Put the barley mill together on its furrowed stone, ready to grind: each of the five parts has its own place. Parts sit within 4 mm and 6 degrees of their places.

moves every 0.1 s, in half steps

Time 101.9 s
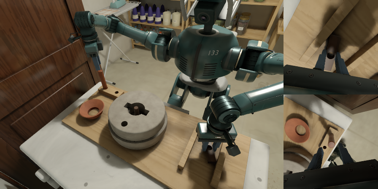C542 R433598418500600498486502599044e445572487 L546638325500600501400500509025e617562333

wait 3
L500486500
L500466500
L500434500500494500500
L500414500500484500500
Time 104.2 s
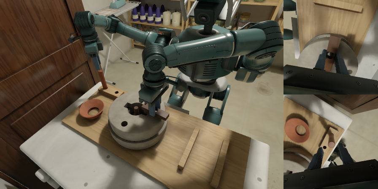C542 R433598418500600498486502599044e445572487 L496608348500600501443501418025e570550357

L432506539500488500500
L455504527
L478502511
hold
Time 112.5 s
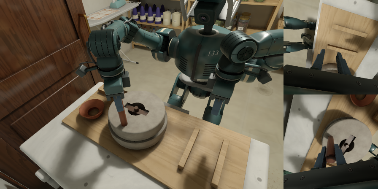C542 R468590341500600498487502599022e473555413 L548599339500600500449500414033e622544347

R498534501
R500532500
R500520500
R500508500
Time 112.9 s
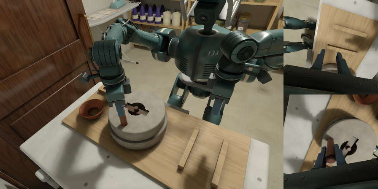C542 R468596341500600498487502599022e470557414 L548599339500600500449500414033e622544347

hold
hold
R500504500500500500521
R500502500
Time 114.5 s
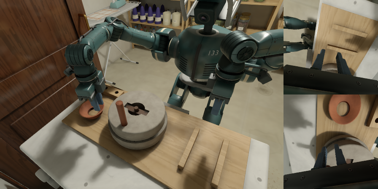C542 R443604356501600498525502597022e457559429 L548599339500600501449500414033e622544347

R452524556500536500500
R449528559500536500500e472504556
R449542562500532500500e466518558
R449556562500526500500e460534560
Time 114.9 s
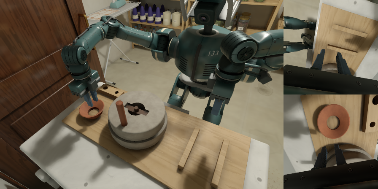C542 R433611369500600498548502588022e450560441 L548599339500600501449500414033e622544347

R452568556500518500500
R461570547
R473558533e476540531
R481540522500500500500e482534519
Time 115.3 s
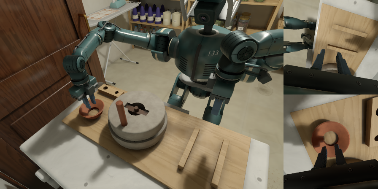C542 R425624378500600498553502585022e444569451 L548599339500600501449500414033e622544347

R491520512
hold
hold
hold
R497512500
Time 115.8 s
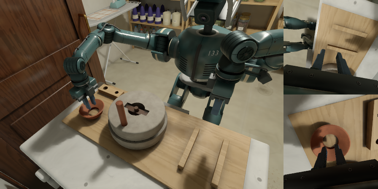C542 R424626379500600498553502585022e442571452 L548599339500600500449500414033e622544347

R497524500
R497540500
R500546500
R500544500
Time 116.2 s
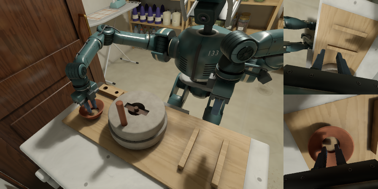C542 R424633379500600498553501585022e441574452 L548599339500600500449500414033e622544347

R500534500
R500520500
R500510500500500500518
R500504500
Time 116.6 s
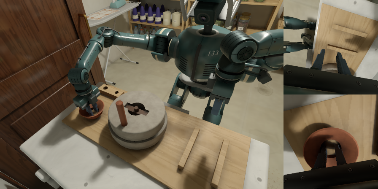C542 R424638379500600498553502585023e441576452 L548599339500600500449500414033e622544347

R500504500
hold
hold
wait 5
R498486501
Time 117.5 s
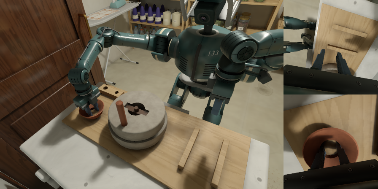C542 R424638379500600498553501585032e441576452 L548599339500600500449500414033e622544347

R498464501
R499432498e509470498
R503408498e515460496
R512394496
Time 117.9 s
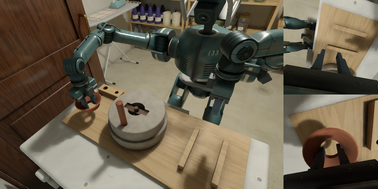C542 R424623379500600498553502585033e443571452 L548599339500600500449500414033e622544347

R526396495
R554416489
R583444484
R601474481e517470489
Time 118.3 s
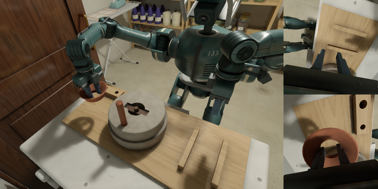C542 R437608376500600498553502585033e446564450 L548599339500600500449500414033e622544347

R607492476e518472484
R608502470e518476471
R605502463500502500500e521480459
R600504456e527482449
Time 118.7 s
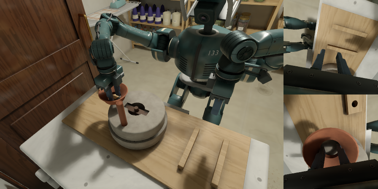C542 R460607369500600498554502584033e450559445 L548599339500600500449500414033e622544347

R588504453e530484444
R567504462
R544502472
R522500486
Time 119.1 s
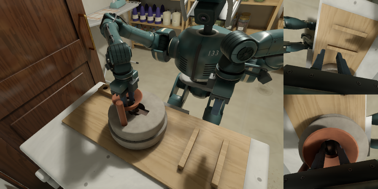C542 R472608362500600498554501584033e455556435 L548599339500600500449500414033e622544347

hold
hold
R498500501
hold
hold
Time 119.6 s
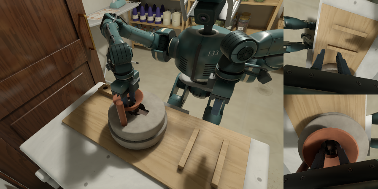C542 R472608361500600498554501584033e455556435 L548599339500600500449500414033e622544347

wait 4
R511498494
R523500487
R531500481
R531504481
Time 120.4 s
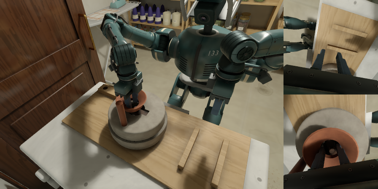C542 R476608359500600498554501584033e457556432 L548599339500600500449500414033e622544347

R520508487
R509512496
R502514499
R500514500
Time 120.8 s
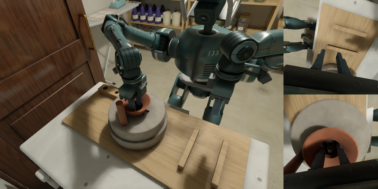C542 R479611357500600498554501584033e458557430 L548599339500600500449500414033e622544347

R500514500
R500514500
R500510500
hold
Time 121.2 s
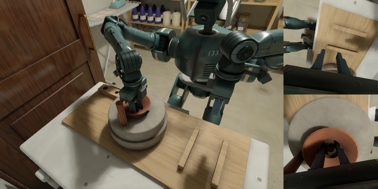C542 R479613357500600498554501584033e457557430 L548599339500600500449500414033e622544347

hold
hold
hold
R500500500500500500490
R500498500500500500490
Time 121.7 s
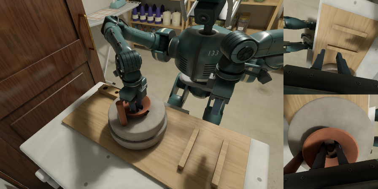C542 R479613357501600498554501584024e457558430 L548599339500600500449500414033e622544347

hold
R500494500
R500482500e508488501
R500464500e512480503
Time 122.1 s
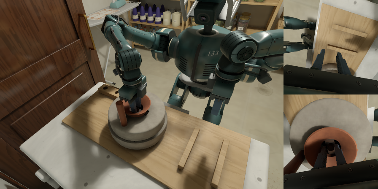C542 R479611357501600498554501584023e458557430 L548599339500600501449500414033e622544347

R500438503
R496420508
R481426535
R467446565501500502540
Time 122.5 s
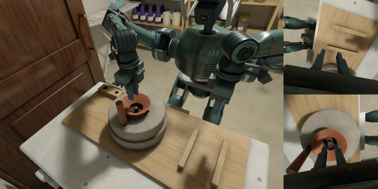C542 R477596362500600498554502584023e459552433 L548599339500600501449500414033e622544347

R455466587500500500540
R453482594500500500540e465504592
R451490598502500499535e467512595
R452492599e470518593
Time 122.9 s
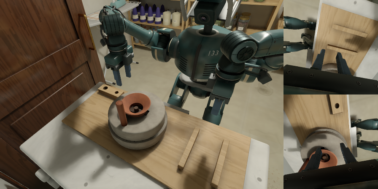C542 R468593380501600498554502584053e452553452 L548599339500600501449500414033e622544347

R454492595
R458492587
R468494564501500502500
R478496544
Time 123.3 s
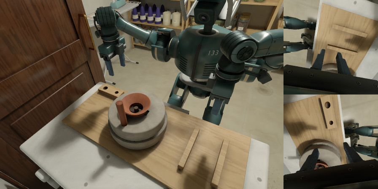C542 R459591398500600498554502584070e448558468 L548599339500600500449500414033e622544347

R491498522
hold
R500500500
R499500498
hold
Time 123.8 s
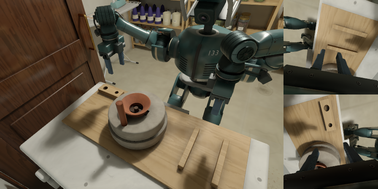C542 R459591400500600498554501584070e447560471 L548599339500600501449500414033e622544347

hold
hold
hold
hold
